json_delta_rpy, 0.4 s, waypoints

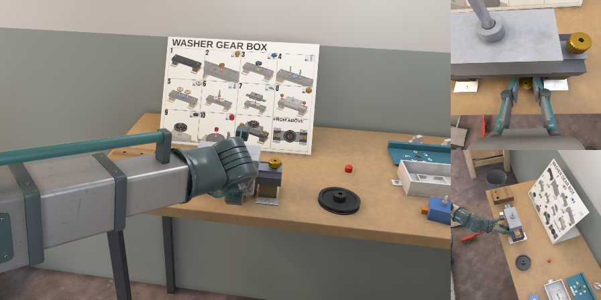R 659 -423 27, 72 1 -69, 1 -100 0, 26. Camera -53 -495 507, 87 13 -47, 16 -99 2

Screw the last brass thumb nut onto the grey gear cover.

{"arm": {"position": {"x": -17.3, "y": -0.7, "z": 13.0}, "grip": 0.00}}
